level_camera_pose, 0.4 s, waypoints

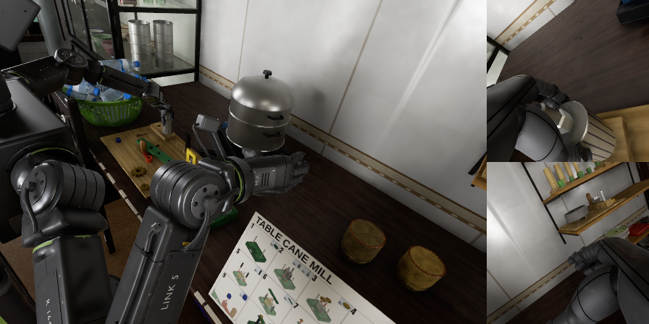R 90 257 377, 17 33 93, 98 -10 -14, 81, tips 13 -10 103, 18 89 104, 3 90 105, -11 90 102, -24 88 86. L -286 649 1140, -1 100 0, -33 -1 -94, 45, tips 13 -12 105, 20 -69 106, 5 -69 105, -9 -35 47, -18 -35 43. Base. Camera 752, 8 59 80, 99 -14 0
R523564344517533593598490486081t500500500i500500500m500500500r500500500l500500500 L428662535499600500467499406045t500500500i500500500m500500500r500500500l500500500 B500500500

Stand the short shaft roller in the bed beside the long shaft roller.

R522564344517533593598490486081 L429648534500600500466500406030t505456482i498525495m499523493l501501501
